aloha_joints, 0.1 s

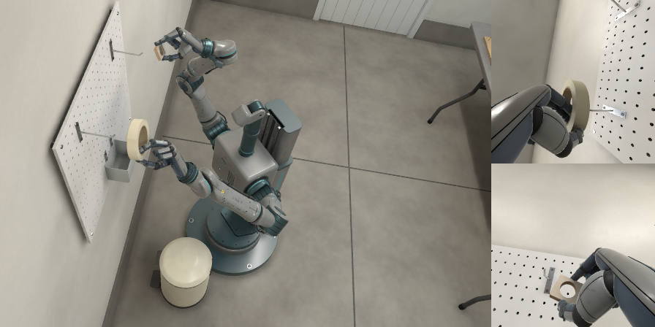R joints 159 27 114 68 -102 -118 94, 335 -199 1370, 94 -14 -30, 21 -46 86, 16, tips 16 20 122, 15 71 123, 7 32 70, -8 29 64, -17 31 56. L joints 150 38 75 69 -30 8 -67, 564 124 1343, 95 -20 22, 28 42 -86, 12, tips 15 -35 120, 23 -62 122, 6 -63 122, -8 -29 64, -17 -31 56. Torso joints 435. Camera 819 780 2377, -40 -40 -83, -83 54 14
[2.624, 0.661, 1.313, 1.210, -0.515, 0.145, -1.168, 0.13, 0.015, -0.035, 0.120, 0.023, -0.062, 0.122, 0.006, -0.063, 0.122, -0.008, -0.029, 0.064, -0.017, -0.031, 0.056, 2.780, 0.468, 1.997, 1.194, -1.774, -2.056, 1.646, 0.18, 0.016, 0.020, 0.122, 0.015, 0.071, 0.123, 0.007, 0.032, 0.070, -0.008, 0.029, 0.064, -0.017, 0.031, 0.056, 0.435]

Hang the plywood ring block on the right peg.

[2.618, 0.632, 1.320, 1.174, -0.522, 0.159, -1.172, 0.00, 0.018, -0.053, 0.112, 0.022, -0.056, 0.120, 0.005, -0.054, 0.118, -0.008, -0.029, 0.062, -0.017, -0.031, 0.057, 2.784, 0.451, 1.998, 1.171, -1.824, -2.044, 1.633, 0.02, 0.017, 0.039, 0.117, 0.017, 0.051, 0.119, 0.007, 0.033, 0.070, -0.008, 0.029, 0.063, -0.017, 0.031, 0.057, 0.434]
